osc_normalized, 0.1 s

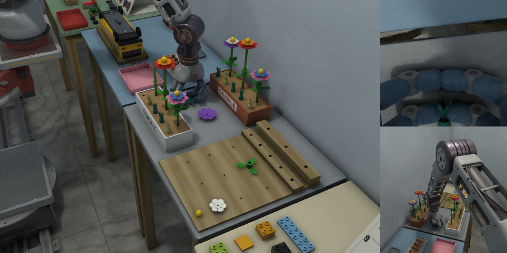R 719 -444 -3, 0 1 -100, 100 -8 0, 0, tips 19 -7 130, 18 4 129, -18 10 130, -18 -10 130. Base. Camera 286 -1369 734, 33 69 -64, 90 -43 0

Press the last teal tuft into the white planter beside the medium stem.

[0.003, 0.000, 0.042, 0.000, 0.000, 0.000, 1.00, 0.000, 0.000, 0.000, 0.000, 0.000, 0.000, 0.000, 0.000, 0.000, 0.000, 0.000, 0.000, 0.000, 0.000, 0.000]
